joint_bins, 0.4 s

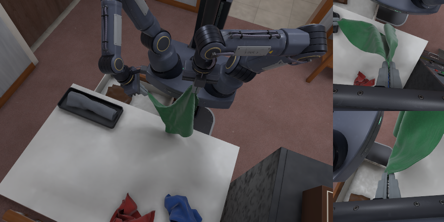R joints 30 10 32 120 3 63 -113, 306 -151 1074, -22 45 -86, 90 43 0, 2. L joints 7 19 65 92 -27 98 -107, 328 59 1254, 0 0 -100, -24 97 0, 2. Torso joints 589. Base. Camera 800 98 1940, -45 -13 -88, -36 93 5

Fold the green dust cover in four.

127 122 128 128 129 128 134 0 131 124 125 130 131 126 136 1 128 128 128 128
